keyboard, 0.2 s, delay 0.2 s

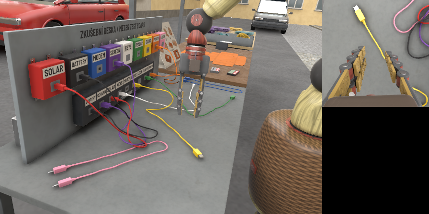R 118 331 768, -2 98 -21, -100 0 8, 40. Base. Camera 435, 3 39 92, 100 -8 0

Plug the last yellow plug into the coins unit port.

> d5 f13 s27 q7
